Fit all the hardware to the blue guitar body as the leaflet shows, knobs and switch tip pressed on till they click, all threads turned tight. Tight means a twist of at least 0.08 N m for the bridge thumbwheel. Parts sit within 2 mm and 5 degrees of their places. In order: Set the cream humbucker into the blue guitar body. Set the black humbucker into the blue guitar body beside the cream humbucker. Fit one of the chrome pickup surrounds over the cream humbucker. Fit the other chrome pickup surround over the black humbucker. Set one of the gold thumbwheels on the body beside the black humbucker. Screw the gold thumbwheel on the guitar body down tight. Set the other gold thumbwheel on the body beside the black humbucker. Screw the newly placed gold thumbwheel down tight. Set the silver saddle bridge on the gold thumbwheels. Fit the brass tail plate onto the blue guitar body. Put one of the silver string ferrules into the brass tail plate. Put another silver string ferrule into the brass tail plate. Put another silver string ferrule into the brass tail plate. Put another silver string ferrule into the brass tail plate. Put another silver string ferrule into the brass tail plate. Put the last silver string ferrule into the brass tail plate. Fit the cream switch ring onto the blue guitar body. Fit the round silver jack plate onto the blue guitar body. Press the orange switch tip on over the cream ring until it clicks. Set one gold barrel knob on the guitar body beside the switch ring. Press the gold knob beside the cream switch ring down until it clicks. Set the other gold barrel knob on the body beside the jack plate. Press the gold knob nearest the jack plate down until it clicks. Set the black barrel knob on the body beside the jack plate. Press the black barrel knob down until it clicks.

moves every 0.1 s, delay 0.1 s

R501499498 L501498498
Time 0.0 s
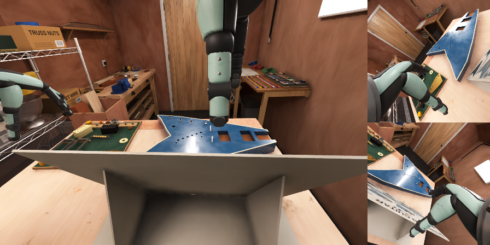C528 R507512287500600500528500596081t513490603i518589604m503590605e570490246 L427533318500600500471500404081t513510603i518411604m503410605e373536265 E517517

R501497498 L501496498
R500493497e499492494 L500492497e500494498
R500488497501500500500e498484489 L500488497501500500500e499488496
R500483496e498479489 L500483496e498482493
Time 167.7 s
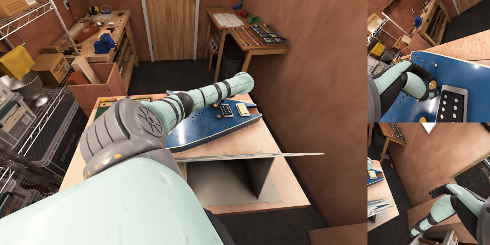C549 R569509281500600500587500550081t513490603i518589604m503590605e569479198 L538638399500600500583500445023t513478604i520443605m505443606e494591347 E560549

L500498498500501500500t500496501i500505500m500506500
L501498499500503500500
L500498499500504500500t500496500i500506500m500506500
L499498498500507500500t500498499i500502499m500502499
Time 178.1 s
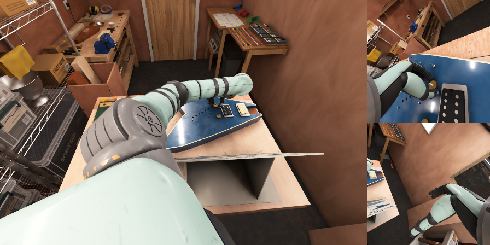C549 R569509281500600500587500550081t513490603i518589604m503590605e569479198 L538638399500600500577500437023t513478605i520443606m505442606e489584352 E560549

L499499499500501500500t500494500i500506500m500506500
L499499499500502500500
L499499499500503500500t500498499i500507499m500506499
L499499499500503500500t500500499i500502499m500507499
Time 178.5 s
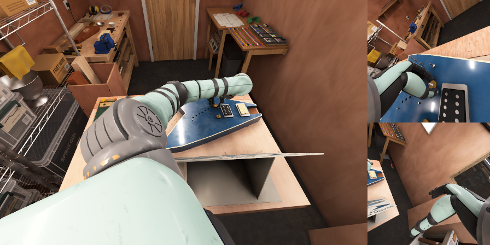C549 R569509281500600500587500550081t513490603i518589604m503590605e569479198 L538638399500600500576500435017t513476605i520447606m505447606e489584352 E560549

L499498499500514500500t500490497i500505498m500504498
L500498499500533499500t501482495i499507498m500505497
L499498498500546499500t501479494i499508498m500506497
L499498498500550500500t501482495i499507498
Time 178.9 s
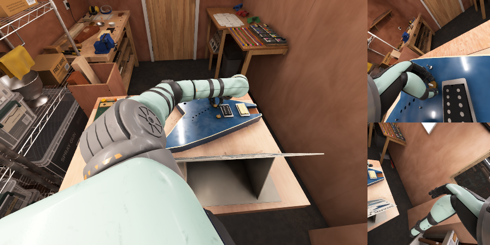C549 R569509281500600500587500550081t513490603i518589604m503590605e569479198 L538638399500600499550499414015t513476605i520448605m505449605e477582354 E560549

L499498499500550500500t502481494i498509497m500507497e460481506
L499498499500550499500t502480493i498511496m500508496
L500498499500551499500
L500498499500551499500i498512496
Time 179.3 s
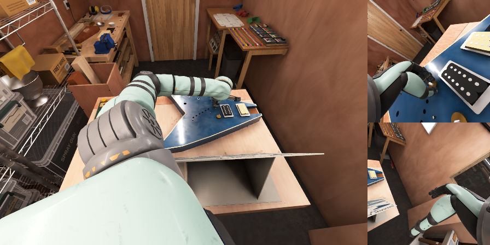C549 R569509281500600500587500550081t513490603i518589604m503590605e570479198 L538638399500600500477500403014t513474605i520447606m505449605e462574356 E560549

L500498498499549499500
L500498498499545499500
L500498498500542499500
L500498498500541500500
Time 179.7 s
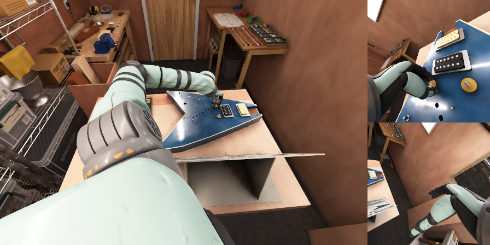C549 R569509281500600500587500550081t513490603i518589604m503590605e570479197 L538638399499600499419499442014t513474604i520447606m506448605e457567357 E560549

L500498499500542500500
L500498498500545499500
L499498498500548498500
L500498498500550499500
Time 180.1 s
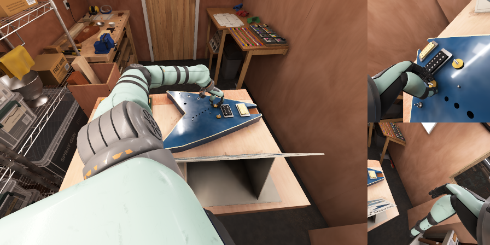C549 R569509281500600500587500550081t513490603i518589604m503590605e570479198 L538638399499600499400499504014t513474604i520447606m506448605e465576356 E560549

L500498498500550500500
L500497497500536500500
L499497497501515500500
hold
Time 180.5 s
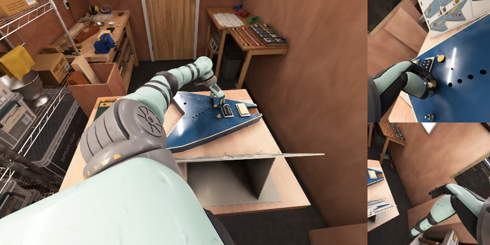C549 R569509281500600500587500550081t513490603i518589604m503590605e569479197 L538638399501600499420502559014t513474605i520448606m506449605e484577355 E560549

L498497497501500501500t503481493m499507497
Lt502487496i499508497m499505498
L499496498500499501500t501494498i499504499m500502499
L499495498500497501500t501500500i500499500m501500500
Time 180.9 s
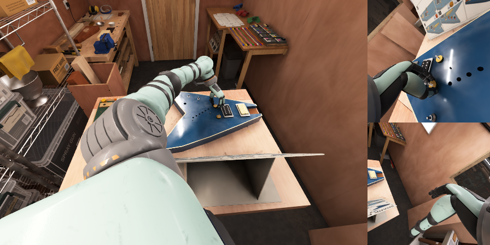C549 R569509281500600500587500550081t513490603i518589604m503590605e569479197 L538638399501600499420501560014t513474605i520448606m505448605e485577355 E560549

L499495498501483501500t500501500m501499500
L499495498501464500500t500501500i500498500m500499500
L498496498500454500500t500501500i500498500m500498500
L498498498500452500500t500503500i500496500m500496500e456482501
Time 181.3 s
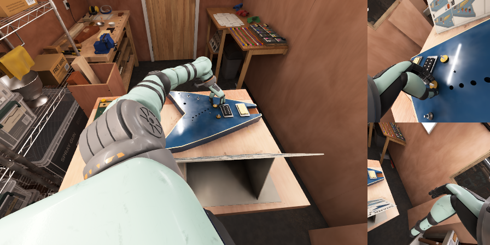C549 R569509281500600500587500550081t513490603i518589604m503590605e569479197 L538637399499600500404499528019t513477605i520446606m506446606e466576356 E560549

L499499498501454500500t500503500m500497499
L500499498500457499500t500502500
L501498498500459499500
L501498497500460499500e496495500
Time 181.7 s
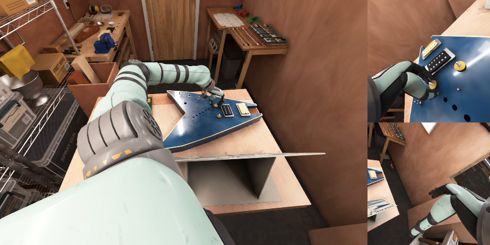C549 R569508281500600500587500550081t513490603i518589604m503590605e570479198 L538637399499600499408499461024t512479605i520442606m506443605e458565358 E560549

L500498498500460499500t500499500i500501500
L499497500501456500500
L499497500501453500500m500500501
L500498499501451500500
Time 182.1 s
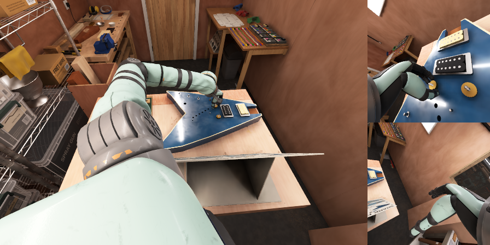C549 R569509281500600500587500550081t513490603i518589604m503590605e569479198 L538637399500600499449499414023t513479605i520443606m506443605e460570357 E560549

L500498499501451500500
L500498499500451501500
L500498499500451501500
L500498498500452501500
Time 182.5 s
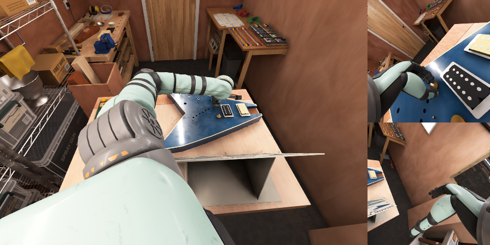C549 R569509281500600500587500550081t513490603i518589604m503590605e569479198 L538637399501600499520499402023t513478605i520443606m506443606e474579356 E560549

L499498498500453501500
L499500497500463502500
L499502497500475502500
L499501498500487501500
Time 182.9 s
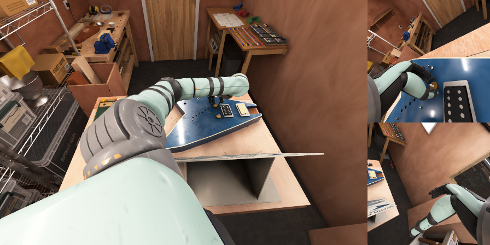C549 R569509281500600500587500550081t513490603i518589604m503590605e569479198 L538638399500600500573500431023t513478605i520443606m506443606e488582353 E560549

L499499498
hold
hold
L500498498500502500500t500497500i500504500m500503500
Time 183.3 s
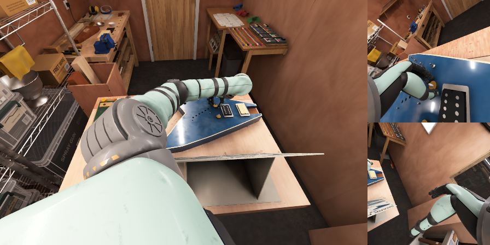C549 R569509281500600500587500550081t513490603i518589604m503590605e569479198 L538638399500600500578500437023t513478605i520443606m506443606e489583353 E560549

L501497498500503500500t500494500i500507500m500506500
L500497498500503500500t500494500i500507500
L499498498500506500500t500499500i500506500m500506500
L499498498500523499500t501494498i499505498m500502498
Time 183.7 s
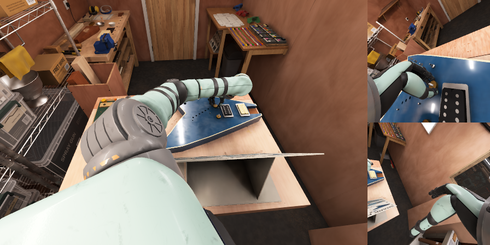C549 R569509281500600500587500550081t513490603i518589604m503590605e569479198 L538638399500600500574500433016t512476605i521447607m506447606e488582353 E560549

L499499499500541499500t501487496i498508497m499505497
L500499498500548500500t502479493i497510496m499507496
L499498498500550500500t502479492i498511496m499508497
L499498498500551499500t501480493m500508497
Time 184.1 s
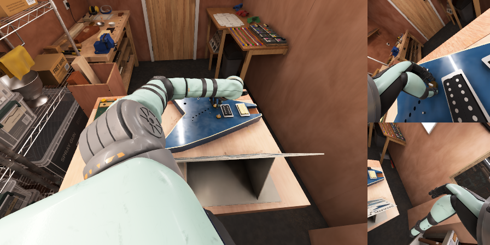C549 R569509281500600500587500550081t513490603i518589604m503590605e569479198 L538638399500600500524500403013t513474605i520448606m505448605e471579356 E560549

L499498499500550499500i498512496
L500498499500550500500
L500498498499550500500
L499498498499547499500
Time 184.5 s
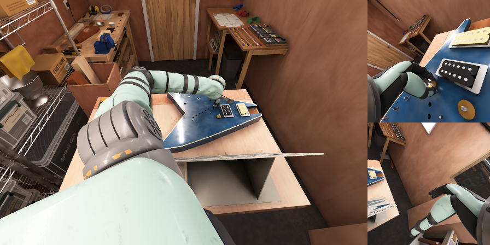C549 R569509281500600500587500550081t513490603i518589604m503590605e570479198 L539638399499600500450499414013t512473604i521449606m505448605e459570356 E560549

L499498499499543499500
L499498499500541500500
L500497499500540499500e505513498
L500497499500541499500
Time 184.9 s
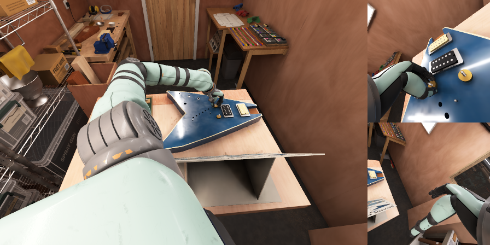C549 R569509281500600500587500550081t513490603i518589604m503590605e570479198 L538638399499600500407499462013t512473604i521449606m505447605e458569356 E560549

L500497499500545499500
L500497499500549499500
L500498499500550499500
L501497498501546500500
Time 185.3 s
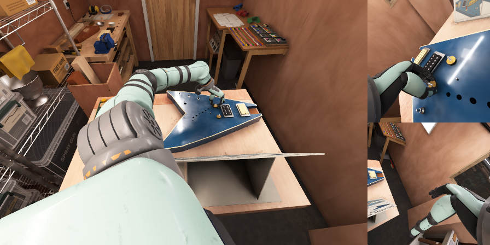C549 R569509281500600500587500550081t513490603i518589604m503590605e570479198 L538638399500600499405501530013t512473604i521449606m505448605e474578356 E560549

L501497497501528500500
hold
hold
hold
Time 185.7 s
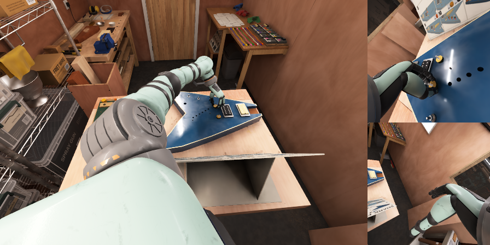C549 R569509281500600500587500550081t513490603i518589604m503590605e569479197 L538638399501600499420501560013t513474605i521449606m505448605e484577355 E560549

L500495498500498501500t501486495i498508497m500506497
L500494498500494501500t500496499i499502499m500502499
L500495498501478501500t500501500i500499500m500499500
L500495498501461501500t500501500i500499500
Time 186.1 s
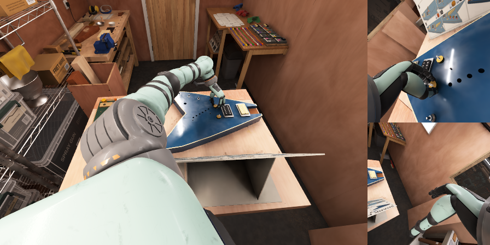C549 R569509281500600500587500550081t513490603i518589604m503590605e569479197 L538638399500600499415500553015t513475605i521448606m505448605e477578356 E560549

L499495498500453500500t500501500i500499500m500497500
L498497498500452499500t501501500i500498500m500497500
L499499499501454500500t501503500i500496500m500495500
L500500499500456500500
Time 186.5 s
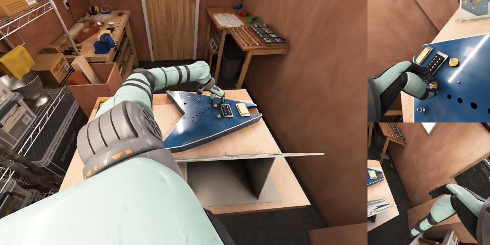C549 R569509281500600500587500550081t513490603i518589604m503590605e570479198 L538637399499600500401499487019t513477605i522446606m505445605e459571356 E560549

L500499498500458499500m500498500
L501498497500459499500i500498500e496500499
L500498498500457500500t500499500i499498500m500501500
L499497500501454500500i499499500
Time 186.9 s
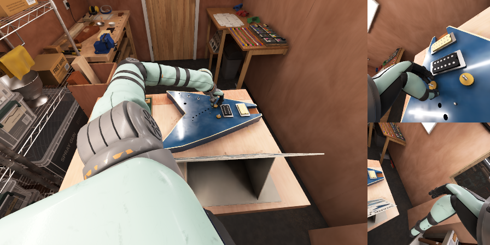C549 R569509281500600500587500550081t513490603i518589604m503590605e569479198 L538637398500600499428499430024t513479605i521443606m505442605e457570356 E560549

L499497500501452500500
L499498500501451500500
L499498499501451501500
L500498499500451501500
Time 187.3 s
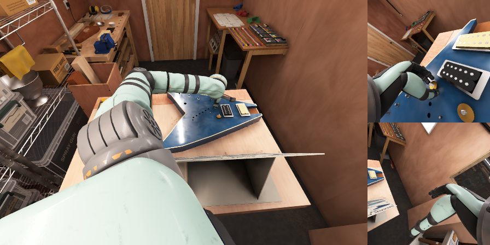C549 R569509281500600500587500550081t513490603i518589604m503590605e570479198 L539637399501600499492499400023t513478605i521442606m505443605e467578356 E560549

L500498499500451501500
L500498498500451502500
L499499497500457502500i499501500
L499501497500469502500
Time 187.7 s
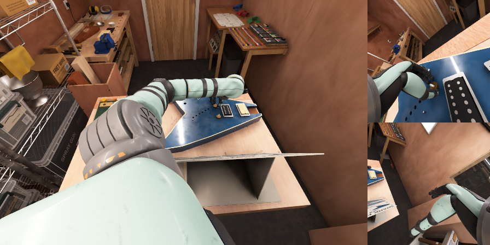C549 R569509281500600500587500550081t513490603i518589604m503590605e569479198 L538637399501600500560499420023t513478605i520442606m505443605e484584353 E560549

L499501498500482501500
L499500498500492500500
hold
hold
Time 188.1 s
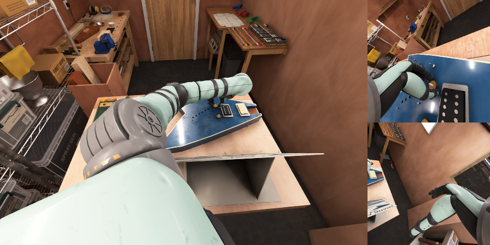C549 R569509281500600500587500550081t513490603i518589604m503590605e569479198 L538638399501600500578500437023t513478605i520443606m505443605e489585351 E560549

hold
L500498498500502500500t500494500i500507500m500505500
L500498498500503500500
L500498499500503500500t500494500i500507500m500505500
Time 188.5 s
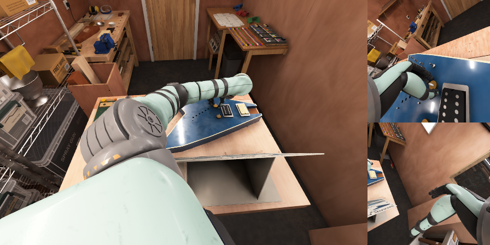C549 R569509281500600500587500550081t513490603i518589604m503590605e569479198 L538638399500600500576499435018t513476605i520446606m505445605e489585352 E560549

L499498499500507500500t500496498i500505498m500501499
L499498498500523500500t501488496i499507497m500504498
L499498498500540500500t501484495i499508497m500506497e463491509
L499498498500548500500t501484495
